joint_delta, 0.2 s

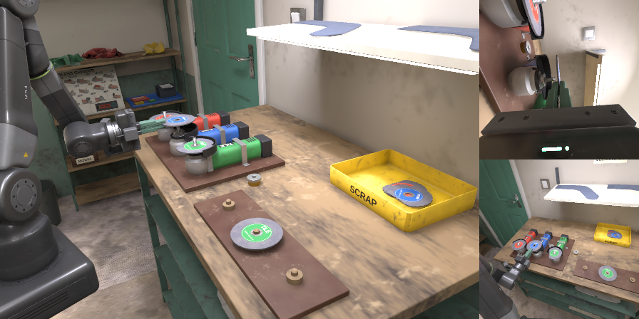R joints -33 31 122 55 -74 68, 501 36 126, 95 -32 0, 0 0 100, 2. Torso joints 360. Base. Camera -54 -884 474, 62 67 -42, 71 -70 -7

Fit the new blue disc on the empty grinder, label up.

R502501502497498503498 B500500500
